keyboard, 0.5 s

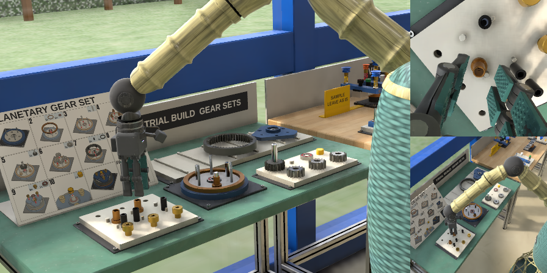R -204 528 1398, 0 100 0, -19 0 -98, 36. Camera 615, -2 28 96, 100 6 0

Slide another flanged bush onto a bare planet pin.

> f30
